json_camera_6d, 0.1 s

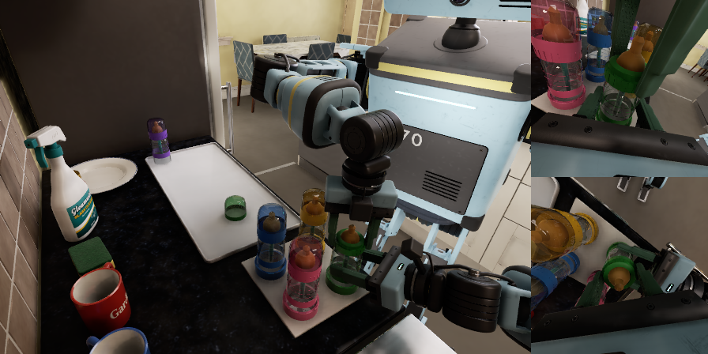R 157 115 572, -1 86 51, 99 9 -13, 56. L 156 164 603, -74 -10 66, 64 -39 66, 56. Base. Camera 516, 1 -86 -52
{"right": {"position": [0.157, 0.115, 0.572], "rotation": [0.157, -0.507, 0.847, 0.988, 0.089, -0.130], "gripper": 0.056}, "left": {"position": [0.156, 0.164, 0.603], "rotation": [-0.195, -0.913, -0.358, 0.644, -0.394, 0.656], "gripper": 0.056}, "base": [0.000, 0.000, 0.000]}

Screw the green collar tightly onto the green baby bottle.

{"right": {"position": [0.157, 0.116, 0.573], "rotation": [0.578, -0.416, 0.702, 0.816, 0.301, -0.494], "gripper": 0.050}, "left": {"position": [0.156, 0.164, 0.603], "rotation": [-0.194, -0.914, -0.357, 0.643, -0.393, 0.657], "gripper": 0.050}, "base": [0.000, 0.000, 0.000]}
